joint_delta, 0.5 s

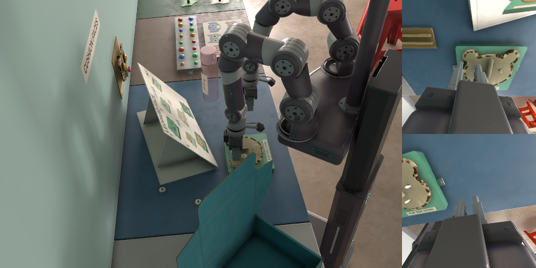R joints -27 26 43 96 0 15 -9, 356 -38 101, 0 0 -100, 59 -81 0, 20. L joints 9 17 53 117 -4 -7 22, 269 221 88, 0 -1 -100, 46 -89 1, 29. Torso joints 873. Base. Camera -261 1121 1229, 44 -57 -70, -83 -56 -6

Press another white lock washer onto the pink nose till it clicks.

R500508502495498495502500 L737585409422545581227500 T505 B500500500
